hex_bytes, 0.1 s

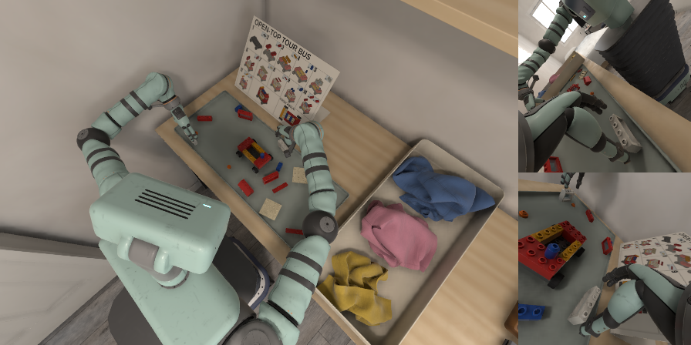R 63 829 477, 0 100 0, -52 0 85, 74, tips 12 -4 104, 20 82 105, 6 82 105. L -325 827 535, 0 100 0, -66 0 75, 74, tips 12 4 105, 20 -82 105, 5 -82 106. Base. Camera 897, -4 92 39, 100 4 0

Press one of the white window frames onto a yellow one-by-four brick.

80C8038688048037E315E800800800800800800800800800800800800800800800154800800800800800800800800800800800800
